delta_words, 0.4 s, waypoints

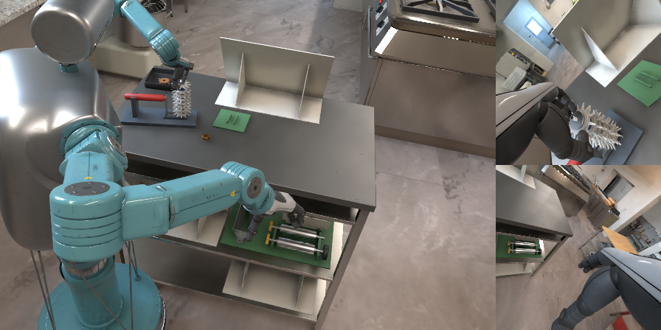R 117 707 601, 0 100 0, 88 0 47, 96, tips 15 -12 123, 21 106 124, 4 106 125. L -170 755 1268, -3 100 1, -24 0 -97, 24, tips 14 -20 107, 16 -73 108, 6 -44 65. Base. Camera 904, 6 66 75, 100 -9 0

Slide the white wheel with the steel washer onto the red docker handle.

R right 0 L down 5 close 15t502496499i500504499m500500500 B500500500
